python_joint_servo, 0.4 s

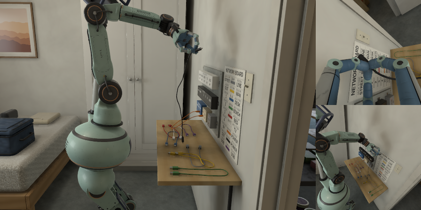R joints 4 -21 115 121 -61 79, 351 -214 1340, 33 -78 -53, -30 45 -84, 1, tips 0 -7 130, 9 3 133, -8 3 133. Torso joints 285. Base. Camera -144 -1226 1344, 29 93 -23, 96 -30 1
arm.servo_j([0.075, -0.372, 2.011, 2.120, -1.066, 1.381])
arm.gripper.move(0.001)
arm.move_thumb(0.000, -0.007, 0.130)
arm.move_index(0.009, 0.003, 0.133)
arm.move_middle(-0.008, 0.003, 0.133)
torso.move(0.285)
base.move(0.000, 0.000, 0.000)

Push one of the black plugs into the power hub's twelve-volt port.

arm.servo_j([-0.012, -0.429, 1.952, 2.064, -1.218, 1.435])
arm.gripper.move(0.002)
arm.move_thumb(0.000, 0.002, 0.124)
arm.move_index(-0.010, -0.006, 0.117)
arm.move_middle(0.011, -0.007, 0.116)
